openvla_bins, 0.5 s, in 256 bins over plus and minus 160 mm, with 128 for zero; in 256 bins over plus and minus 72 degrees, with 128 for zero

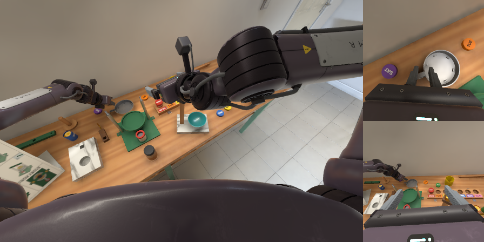R -54 -125 395, -53 -33 78, 80 -50 33, 110. L -448 -108 762, 1 5 100, 100 2 -1, 27. Base. Camera 656, 0 -54 -84

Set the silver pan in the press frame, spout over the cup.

128 128 128 128 128 128 254 129 132 151 128 128 128 62 128 128 128
